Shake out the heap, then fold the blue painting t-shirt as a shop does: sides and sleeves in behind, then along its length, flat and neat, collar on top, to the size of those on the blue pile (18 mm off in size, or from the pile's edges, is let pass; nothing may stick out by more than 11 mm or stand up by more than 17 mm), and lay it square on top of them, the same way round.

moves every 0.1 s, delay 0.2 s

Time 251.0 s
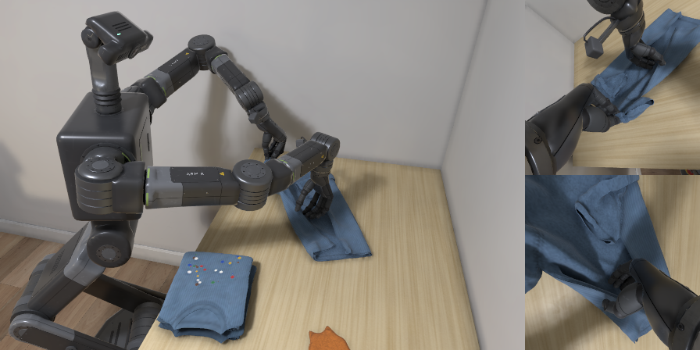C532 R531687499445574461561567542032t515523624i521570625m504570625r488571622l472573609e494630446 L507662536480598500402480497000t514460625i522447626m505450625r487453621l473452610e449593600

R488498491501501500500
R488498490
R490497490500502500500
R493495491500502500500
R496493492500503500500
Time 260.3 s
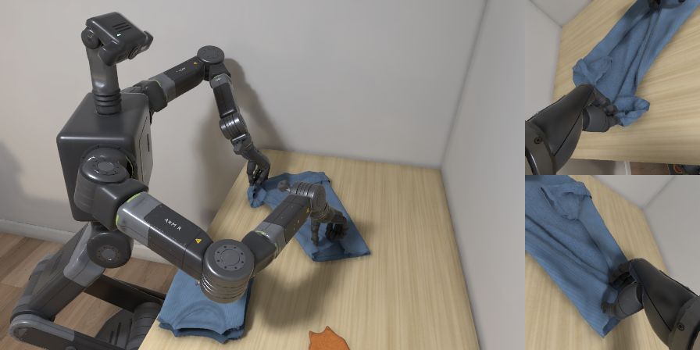C532 R544689469497600497573504568042t515518625i521575625m504575625r488576622l473578609e484639388 L494684530479598498403479492000t514460625i522447626m505450625r487453621l473452610e455602599

R499501500
R499503500
R499503500
R499503499
R499503499
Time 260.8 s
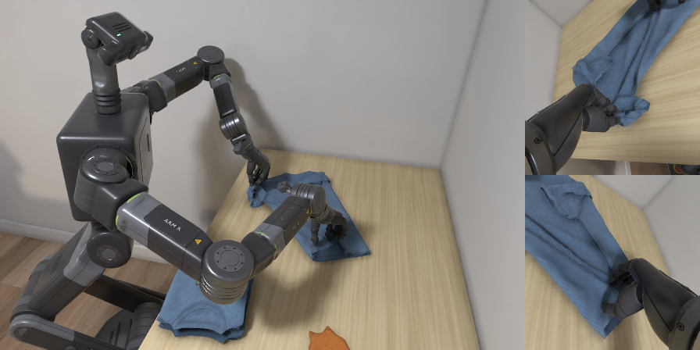C532 R544690469497600498573504568042t515518625i521575625m504575625r488576622l473578609e483640388 L494684530479598498403479492000t514460625i522447626m505450625r487453621l473452610e455602599

hold
R498501500
hold
hold
hold
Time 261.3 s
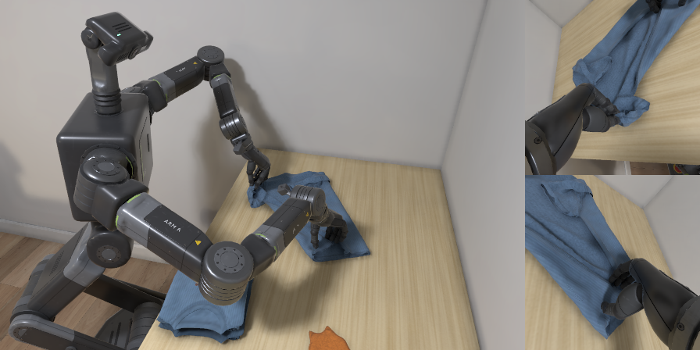C532 R544692469497600498573504568042t515518625i521575625m504575625r488576622l473578609e483641388 L494684530479598498403479492000t514460625i522447626m505450625r487453621l473452610e455602599

hold
hold
hold
R499500500t500501500
hold
R499501500
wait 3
R500500500t500506500i500496500m500495500r500495500l500497500
R501500501
R501501502i500496500m500495500r500495500l500496500
R501501502t500505500i500496500m500495500r500495500l500496500
R502500502t500505500i500496500m500495500r500495500l500496500
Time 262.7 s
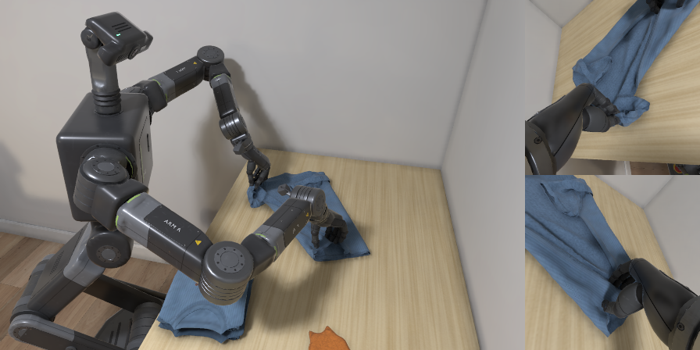C532 R544692469497600498573504568034t515522625i521571625m504571625r488571622l473575609e483641389 L494684530479598498403479492000t514460625i522447626m505450625r487453621l473452610e455602599

R502500502t501506499i500496500m500495500r500495500l500496500
R502500502t500507499i500496500m500495500r500495500l500495500
R502500502i500496500m500495500r500495500l500495500
R502500502t500504500i500496500m500495500r500495500l500495500
R501500502t500504500i500496500m500495500r500495500l500494500
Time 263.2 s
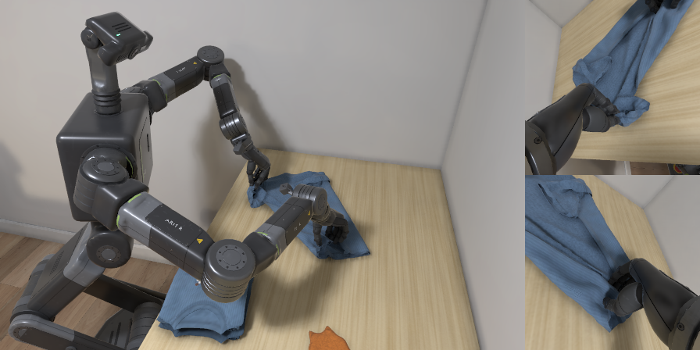C532 R545692471497600497573504568020t515529624i521564625m504563625r488563622l473567610e484641390 L494684530479598498403479492000t514460625i522447626m505450625r487453621l473452610e455602599

R501500502t500504500i500496500m500495500r500494500l500494500
R502501502t500505500i500496500m500495500r500494500l500494500
R502500502t501505500i500496500m500495500r500494500l500494500
R502500502t501506500i500496500m500494500r500494500l500494500
Rt500507499i500495500m500494499r500494500l500494500
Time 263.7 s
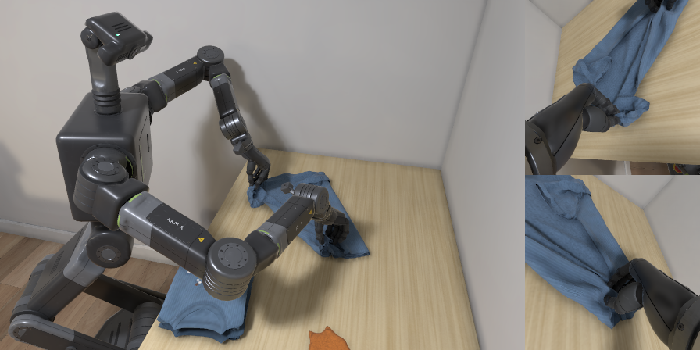C532 R546692472497600497573504568010t515532625i521558625m504555626r488554622l472558610e485641392 L494684530479598498403479492000t514460625i522447626m505450625r487453621l473452610e455602599

Rt500508499i500495500m500494499r500495499l500494500
R500500500t500502499i500494500m500494499l500495499
Ri500494499
Ri500493498r500499500
Rt502519494i499492496m501495497
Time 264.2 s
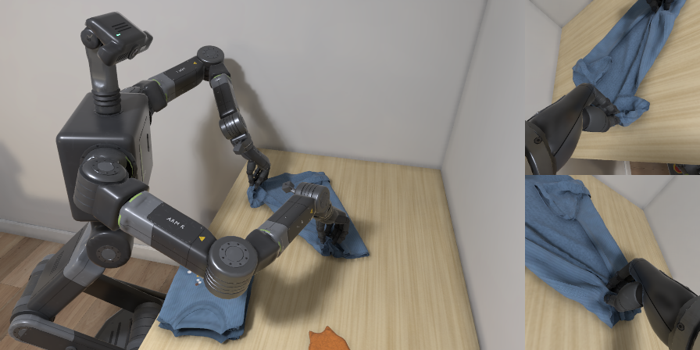C532 R547691472497600498573504568004t515533625i521553626m504550626r487548621l472549609e485641392 L494684530479598498403479492000t514460625i522447626m505450625r487453621l473452610e455602599

Rt504533487i498486493m501492495
Rt506543479i498481490m501489493
hold
hold
hold
hold
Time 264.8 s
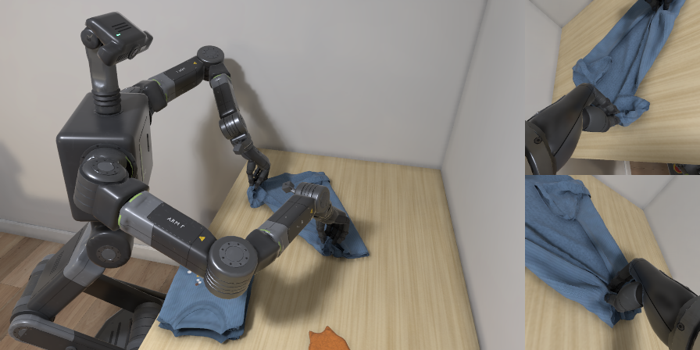C532 R547692472497600498573504568001t515535625i520552625m506551626r487548622l472549609e485641392 L494684530479598498403479492000t514460625i522447626m505450625r487453621l473452610e455602599

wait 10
R498498499
R497497498500501500500
R496494497500502500500
R495491496500503499500
R494489495500504499500
R494488496500504500500
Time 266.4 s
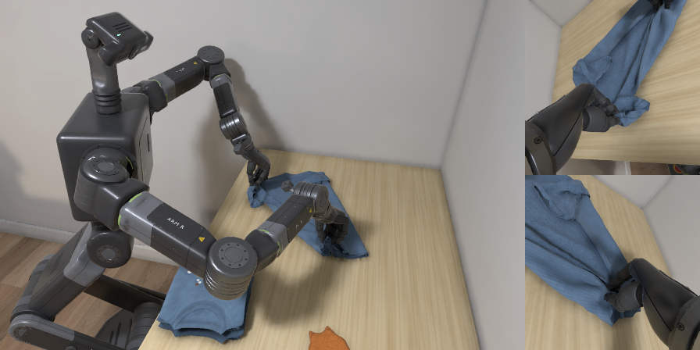C532 R546690471497600497574504567001t515535625i520552625m507551627r487548622l472549609e485641392 L494684530479598498403479492000t514460625i522447626m505450625r487453621l473452610e455602599

R494489496500503500500
R495490496500503500500
R495492497
R496494498500502500500
R497496499
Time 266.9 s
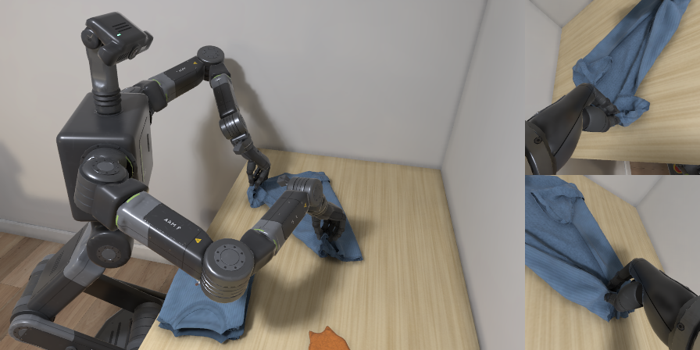C532 R544685469498600498578503562001t515535625i520552625m507551627r487548622l472549609e484639388 L494684530479598498403479492000t514460625i522447626m505450625r487453621l473452610e455602599

R499498499
hold
hold
hold
hold
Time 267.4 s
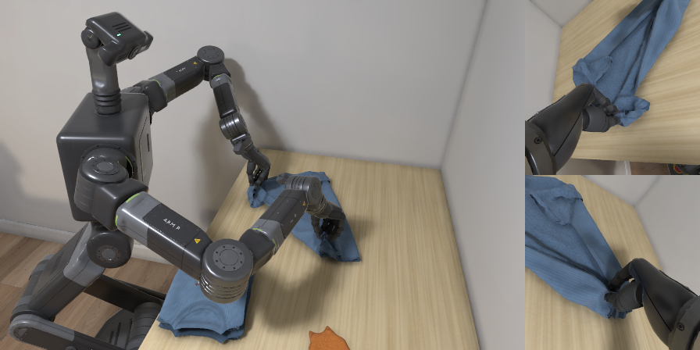C532 R543684469498600498579503561001t515535625i520552625m507552627r487548622l472549609e484639388 L494684530479598498403479492000t514460625i522447626m505450625r487453621l473452610e455602599

R499501500
R499503500500499500500
R498507500501498499500
R498508500
R498509500501499499500
R498508500501498499500
R498508500501498499500
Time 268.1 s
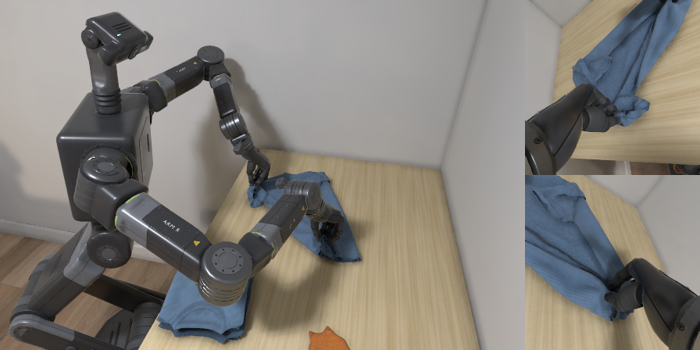C532 R543688469499600499578502563001t515535625i520552625m507551627r487548622l472549609e483640387 L494684530479598498403479492000t514460625i522447626m505450625r487453621l473452610e455602599

R499506500
hold
R499500500500500499500
hold
hold
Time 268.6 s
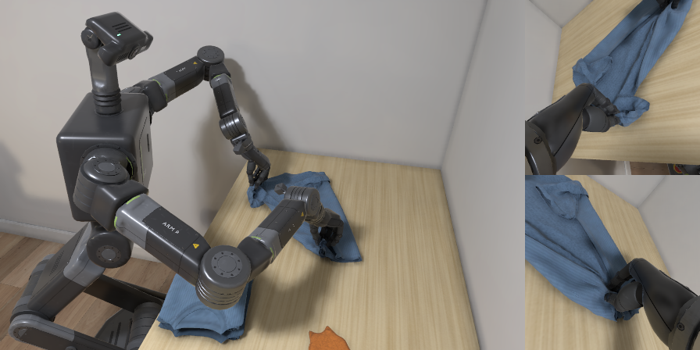C532 R543691469499600500577501564001t515535625i520552626m507551627r487548622l472549609e482642387 L494684530479598498403479492000t514460625i522447626m505450625r487453621l473452610e455602599

hold
hold
R499500500
R499501500
hold
R499501500
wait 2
